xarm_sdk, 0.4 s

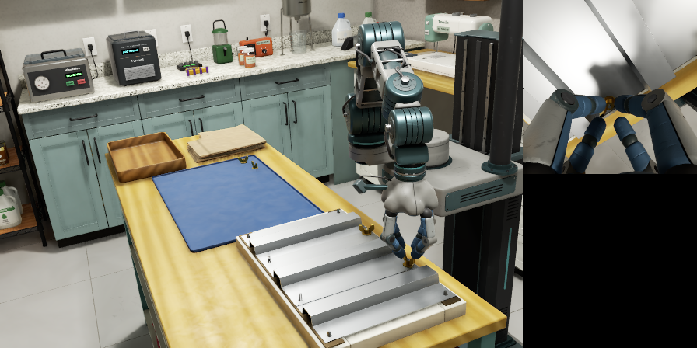R 380 373 82, 0 0 -100, -99 -14 0, 22, tips 0 -20 157, 21 0 158, 0 21 158, -21 0 157. Base. Camera 953 1156 650, -30 -88 -37, -93 36 -9
arm.set_servo_cartesian([379.7, 373.1, 82.0, -180.0, 0.0, -81.7])
arm.set_gripper_position(116)
arm.move_thumb(0.0, -20.3, 157.3)
arm.move_index(21.3, 0.0, 157.9)
arm.move_middle(0.0, 20.7, 157.7)
arm.move_ring(-20.6, 0.0, 157.1)
base.move(0.0, 0.0, 0.0)

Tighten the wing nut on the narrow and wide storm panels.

arm.set_servo_cartesian([379.6, 373.8, 61.4, -180.0, 0.0, -47.1])
arm.set_gripper_position(85)
arm.move_thumb(0.0, -15.3, 157.3)
arm.move_index(15.3, 0.0, 156.9)
arm.move_middle(0.0, 14.7, 156.7)
arm.move_ring(-16.6, 0.0, 157.1)
